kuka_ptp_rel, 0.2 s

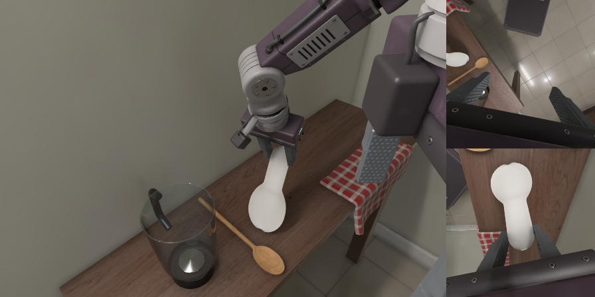R joints 8 48 83 -23 59 127, 457 -332 187, -18 -32 -93, 87 -50 0, 46. L joints -25 19 73 0 88 25, 407 28 429, 0 0 -100, 0 100 0, 110. Torso joints 722. Camera 521 177 635, 9 -76 -64, -100 -6 -7

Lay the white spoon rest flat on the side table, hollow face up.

R: PTP_REL {A1 7.47, A2 -2.13, A3 5.83, A4 4.89, A5 -8.56, A6 -8.97}
R: GRIP(35.5)
L: PTP_REL {A1 0.07, A2 0.15, A3 -0.18, A4 0.02, A5 0.06, A6 -0.07}
